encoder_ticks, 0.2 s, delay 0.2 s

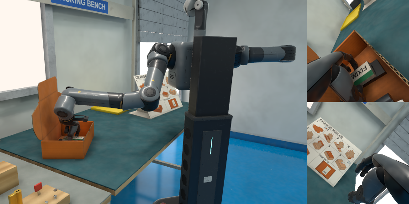R joints -67 79 58 144 124 -27 -39, 398 -268 1062, 29 30 -91, 65 64 42, 52, tips 17 12 124, 27 81 124, 6 81 125, -13 40 67. L joints -48 21 71 90 88 -87 -89, -28 657 836, 3 10 -99, -98 21 -1, 21, tips 17 -21 108, 26 -71 109, 6 -45 64, -14 -43 57. Torso joints 689. Base. Camera -1120 600 1299, 93 -28 -24, -28 -96 4
1290,2947,2704,3687,3455,1736,1609,52,17,12,124,27,81,124,6,81,125,-13,40,67,1504,2283,2852,3067,3053,1060,1038,21,17,-21,108,26,-71,109,6,-45,64,-14,-43,57,689,0,0,2048

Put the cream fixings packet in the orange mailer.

1290,2947,2703,3687,3455,1736,1608,52,17,12,124,27,80,125,6,80,125,-13,40,67,1502,2284,2854,3068,3055,1058,1039,5,20,-33,104,25,-60,105,6,-45,64,-13,-43,57,689,0,0,2048
